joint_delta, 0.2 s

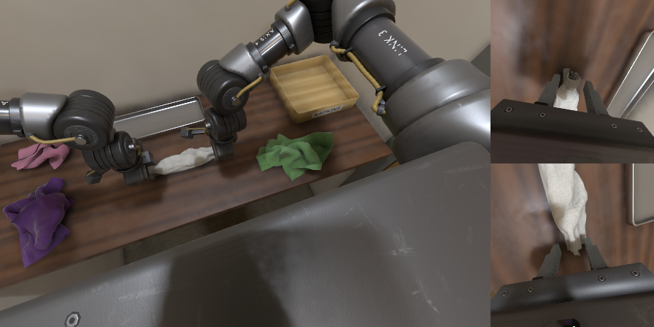R joints 91 10 -117 114 -59 -26 99, 464 -53 48, 27 14 -95, 96 -1 27, 44. L joints 90 21 -115 119 -70 -28 96, 467 156 49, 28 -1 -96, 96 -2 28, 44. Torso joints 743. Base. Camera 110 -22 619, 43 -16 -89, -34 -94 0

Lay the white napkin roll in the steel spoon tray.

R530520523502491569492500 L540513512500499577486500
